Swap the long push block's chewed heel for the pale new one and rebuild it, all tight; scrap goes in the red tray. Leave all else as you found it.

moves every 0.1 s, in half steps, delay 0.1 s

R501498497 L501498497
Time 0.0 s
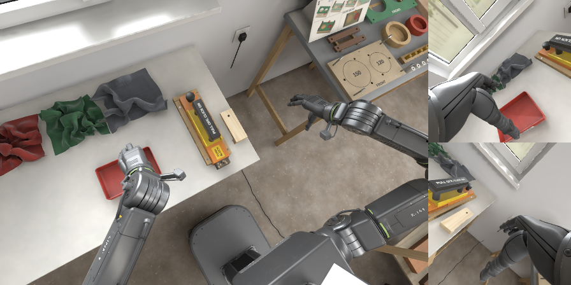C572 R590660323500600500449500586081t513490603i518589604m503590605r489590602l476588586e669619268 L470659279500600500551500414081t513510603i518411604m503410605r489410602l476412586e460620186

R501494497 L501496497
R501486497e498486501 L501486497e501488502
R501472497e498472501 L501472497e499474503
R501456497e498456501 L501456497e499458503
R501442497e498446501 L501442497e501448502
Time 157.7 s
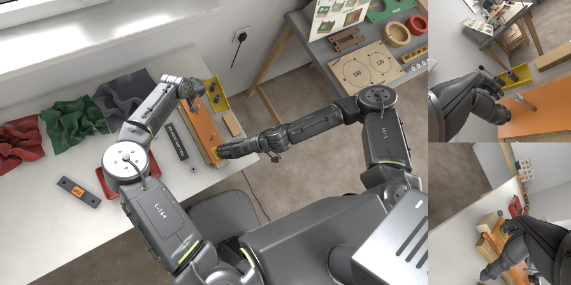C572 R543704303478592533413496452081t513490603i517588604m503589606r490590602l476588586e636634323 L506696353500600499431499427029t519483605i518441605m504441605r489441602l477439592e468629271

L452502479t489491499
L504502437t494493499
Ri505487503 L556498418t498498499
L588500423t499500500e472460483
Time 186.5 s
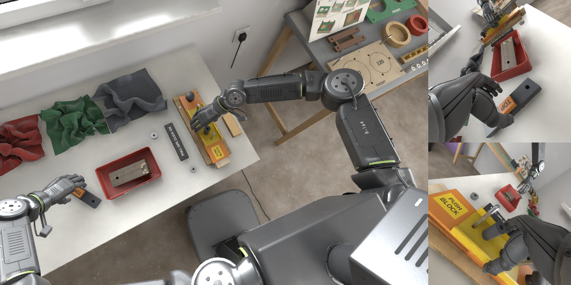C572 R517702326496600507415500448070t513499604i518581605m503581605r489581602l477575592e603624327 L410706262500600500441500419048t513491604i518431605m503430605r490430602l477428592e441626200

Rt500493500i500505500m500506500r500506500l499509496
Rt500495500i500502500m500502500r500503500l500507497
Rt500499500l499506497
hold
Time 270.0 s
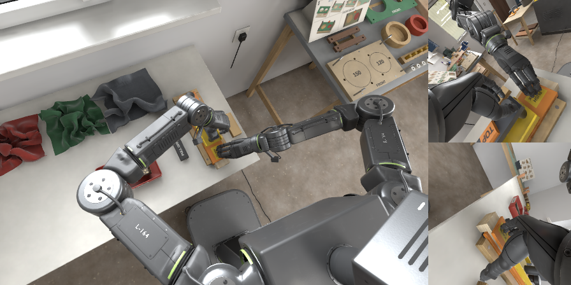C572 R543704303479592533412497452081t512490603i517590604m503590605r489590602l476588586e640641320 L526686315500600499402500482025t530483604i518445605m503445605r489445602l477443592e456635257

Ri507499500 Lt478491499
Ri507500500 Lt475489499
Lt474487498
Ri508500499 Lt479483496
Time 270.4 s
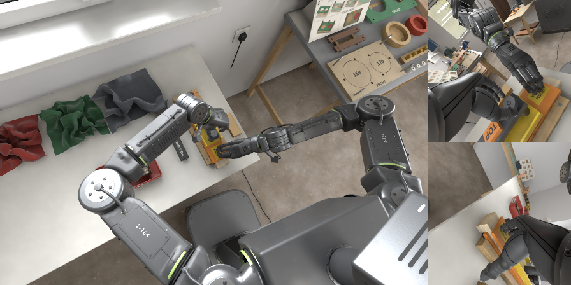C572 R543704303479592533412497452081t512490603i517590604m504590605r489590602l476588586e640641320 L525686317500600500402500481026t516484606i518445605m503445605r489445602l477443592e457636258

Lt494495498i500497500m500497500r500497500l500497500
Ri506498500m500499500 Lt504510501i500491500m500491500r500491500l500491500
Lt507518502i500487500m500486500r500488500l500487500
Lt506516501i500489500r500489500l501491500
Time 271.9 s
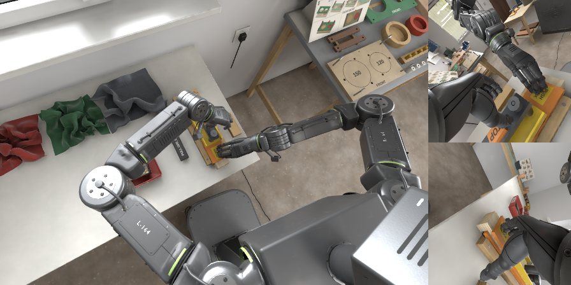C572 R543704304478592533413497452081t512490603i518592603m503590605r489590602l476588586e640641320 L526684318500600500402500482048t513491604i518431605m503430605r489430602l477428592e457635258

L430442484500486500500
L398464476500480500500
L373484471500474500500
Ri505497500 L362498469500472500500
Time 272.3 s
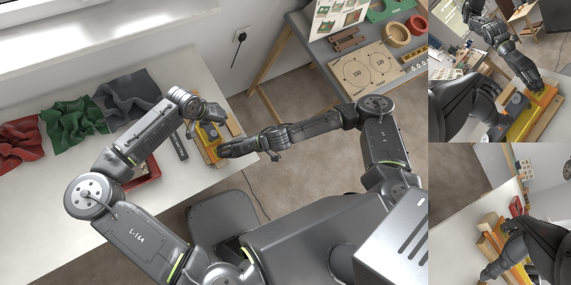C572 R543704304478592533413497452081t512490603i518592603m503590605r489590602l476588586e640641320 L518676317500600501403500476048t513491604i518431605m503430605r489430602l477428592e452629253

Rm500501500 L368522470498472501500
Ri505497500 L380548474498476501500e472506425
L412586479498482501500e486520449
Rm500499500 L446612487e498530475
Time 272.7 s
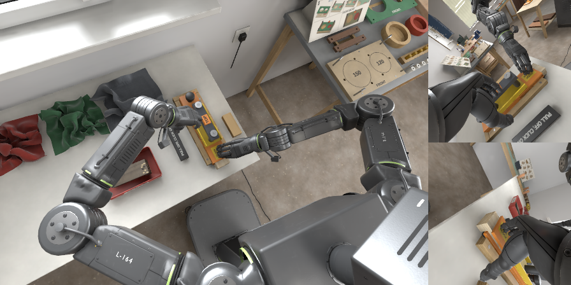C572 R543704304478592533413497452081t512490603i518591603m503590605r489590602l476588586e640641320 L497678312500600500408500462048t513491604i518431605m503430605r489430602l477428592e445629238

Rm500499500 L476626492500494500500
L491624497
L496602498
L499576498
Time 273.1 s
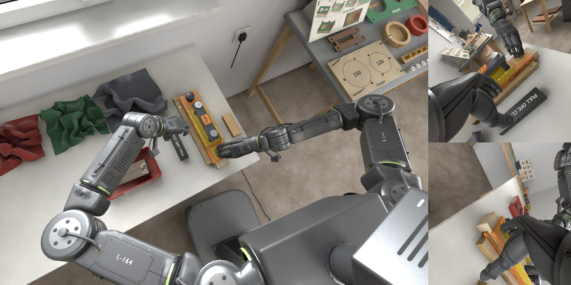C572 R543704304478592533413497452081t512490603i518591603m503589605r489590602l476588586e640641320 L490695311501600500410500457048t513491604i518431605m503430605r489430602l477428592e445635235

L501548497
L502526499
Ri506498500
Ri506498500
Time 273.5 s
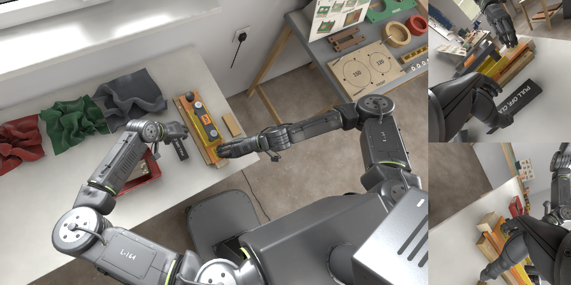C572 R543704304478592533413497451081t512490603i518591603m503589605r489590602l476588586e640641320 L490705311500600500410500457048t513491604i518431605m503430605r489430602l477428592e447639236

Ri506498500
hold
hold
L499500498
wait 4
Ri506498500 L502502499t500499500i500501500r500501500l500501500
L502516499500502500500t500497500r500503500l500503500
Ri506498500 L503532501t500492500i500503500m500502500l500503500
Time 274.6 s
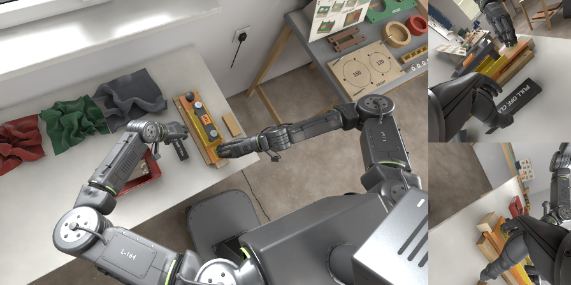C572 R543704304478592533413497452081t512490603i518591603m503589605r489590602l476588586e640641320 L490706311500600500410500457048t513491604i518431605m503430605r489430602l477429592e447640236

L503542501500504500500t500499500i500501500m500501500
L501542502t500495500i500503500m500502500
L501530502t500501500i500501500m500502500
hold
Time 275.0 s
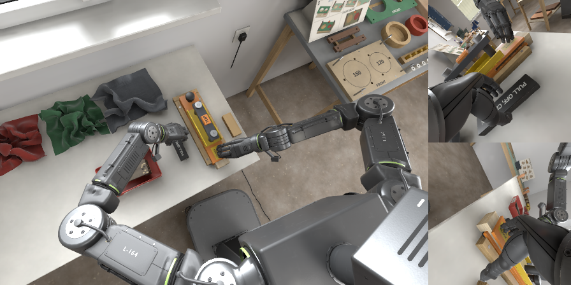C572 R543704304478592533413497452081t512490603i518591603m503589605r489590602l476588586e640641320 L491711311500600500409500459042t513487604i518433605m503432605r489433602l477431592e449643237

hold
hold
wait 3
L503500501
hold
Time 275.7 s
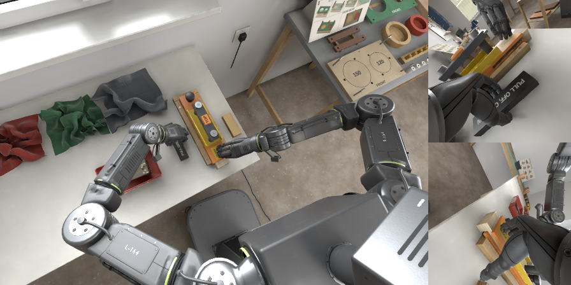C572 R543704304478592533413497452081t512490603i518591603m503589605r489590602l476588586e640641320 L491714311500600500409500459041t512487604i518434605m503433605r489433602l477431592e449644238

hold
Ri507498500
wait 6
Lt500498500i500502500m500502500r500502500l500503500
Ri506498500 Lt500495500i500505500m500505500r500505500l500506500
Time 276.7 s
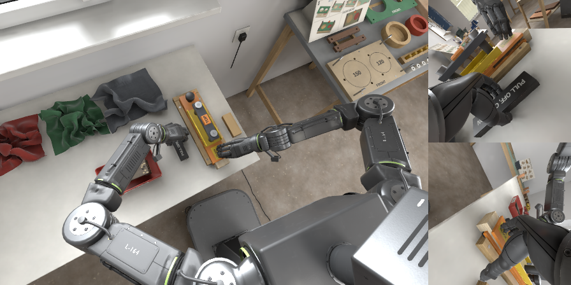C572 R543704304478592533413497452081t512490603i518591603m503589605r489590602l476588586e640641320 L491714312500600500409500459041t512487604i518434605m503433605r489433602l477432592e449644238

Ri506498500 Lm500505500r500505500
Ri506498500 Lt500496500i500505500m500505500r500505500l500505500
Lt500496500i500505500m500505500r500505500l500505500
Lt500501500i500499500m500505500r500505500l500505500
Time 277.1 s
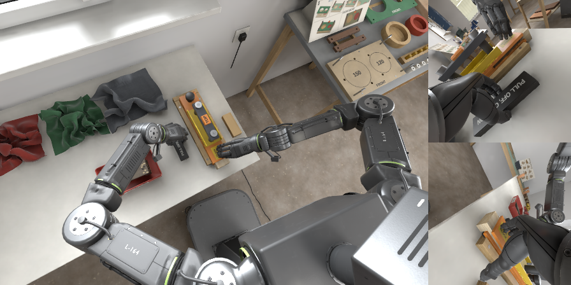C572 R543704304478592533413497452081t512490603i518591603m503589605r489590602l476588586e640641320 L491714312500600500409500459032t513484604i518439605m503439605r489439602l477438592e449644238

Ri506498500 Lt500496499i500502499m500501499r500505500l500504500
Ri506498500 Lt501483496i500508498m500502498r500503500
Ri506498500 L500500500t502472492i499514497m500505498r500503499
Ri506498500 Lt502470490i499515496m500507498r500504499
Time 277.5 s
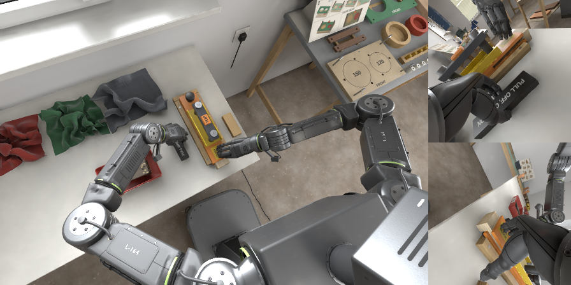C572 R543704304478592533413497452081t512490603i518591603m503589605r489590602l476588586e640641320 L491714312500600500409500459030t513482604i518440605m503441605r489442603l477443592e449644238

Ri506498500 Li499517495m501508498r501505498l500501500
Ri506498500
Ri506498500 L500498500
Ri506498500 L503486501r500504499
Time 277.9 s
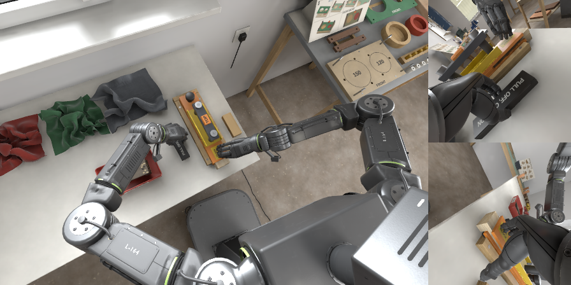C572 R543704304478592533413497452081t512490603i518591603m503589605r489590602l476588586e640641320 L491714312500600500409500459028t514481604i517440605m504441605r490442602l477444592e449644238

Ri506498500 L507470503
Ri506498500 L514444507
Ri506498500 L521422510e491466508
Ri506498500 L526400514e490454514
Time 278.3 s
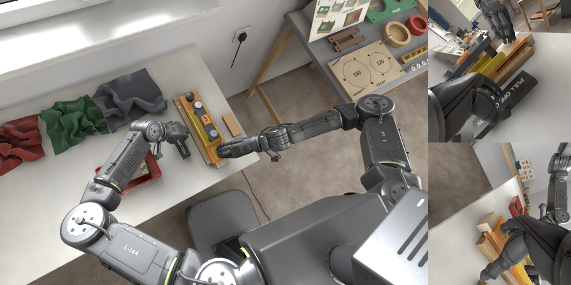C572 R543704304478592533413497452081t512490603i518591603m503589605r489590602l476588586e640641320 L492709313500600500409500459028t514481604i517440605m504441605r489442602l477444592e449642238

Ri506498500 L530386516
Ri506498500 L536378519500498500500
Ri506498500 L543378522
Ri506498500 L559394531
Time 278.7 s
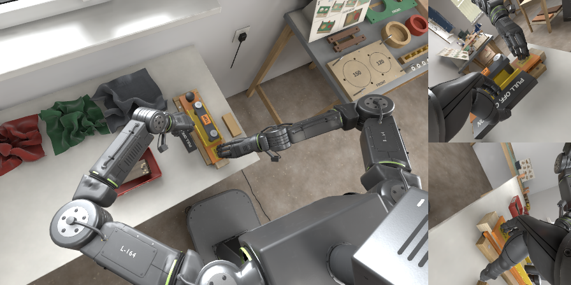C572 R543704304478592533413497452081t512490603i518591603m503589605r489590602l476588586e640641320 L497691315500600500409500458028t514481604i517440605m504441605r489442602l477444592e447635240

L577414540500498500500t500472490
L588446547e533482572
L588472547e539488575
Ri506498500 L570494538
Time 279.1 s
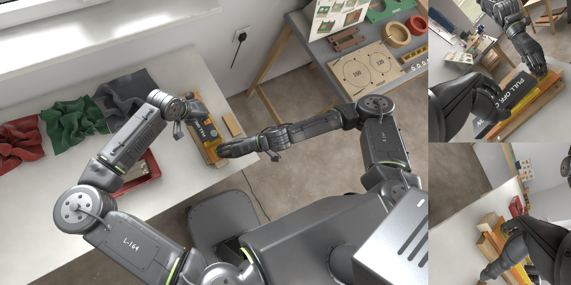C572 R543704304478592533413497452081t512490603i518591603m503589605r489590602l476588586e640641320 L509679322500600500409500458028t513481604i517440605m504441605r489442602l477444592e450630248

Ri506498500 L550508525
Ri506498500 L528512513
hold
hold
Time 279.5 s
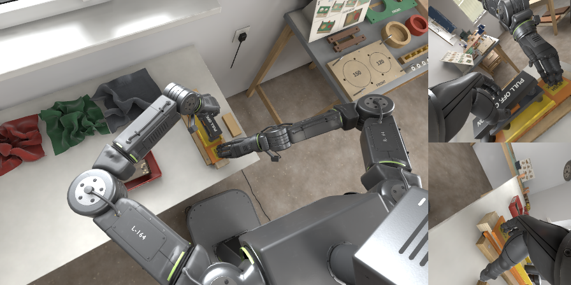C572 R543704304478592533413497452081t512490603i518592603m503590605r489590602l476588586e640641320 L517679326500600500410500457028t513481604i517440605m504441605r489442602l477444592e454630256

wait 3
Ri506498500
Ri506498500 L499500498
Ri506498500
Ri506498500
Ri506497500 Lt499472490i500517495m500508498
hold
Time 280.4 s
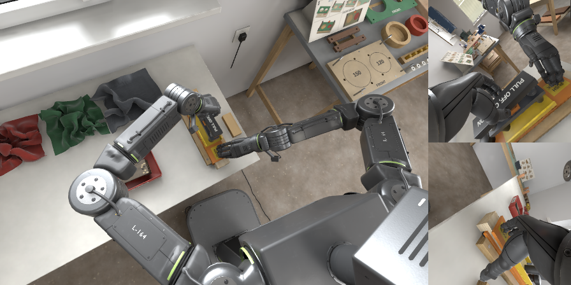C572 R543704304478592533413497452081t512490603i518592603m503590605r489590602l476588586e640641320 L517680326500600500410500457028t513481604i517440605m504441605r489442602l477444592e455631256

hold
hold
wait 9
Ri506497501 L499508498497504502500
L499516498494506506500
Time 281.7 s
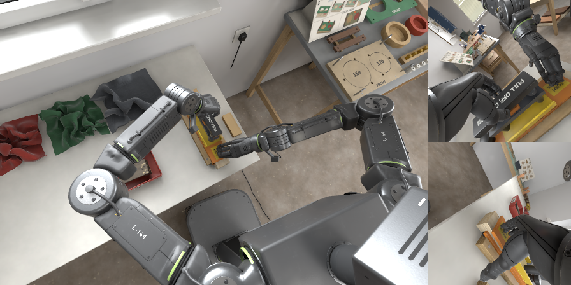C572 R543704304478592533413497452081t512490603i518591603m503589605r489590602l476588586e640641320 L517680326500600500410500457028t512481604i517440605m503441605r489442602l477444592e455631256

L500518500494506506500
L500516500
L497510499
L495506496
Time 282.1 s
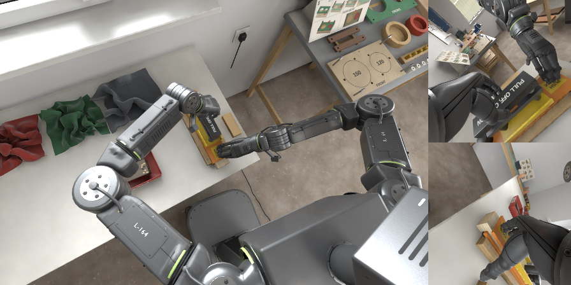C572 R543704304478592533413497452081t512490603i518591603m503589605r489590602l476588586e640641320 L517682326497600498408496460028t512481604i517440605m503441605r489442602l477444592e456631258

hold
hold
L502500499
L506500501
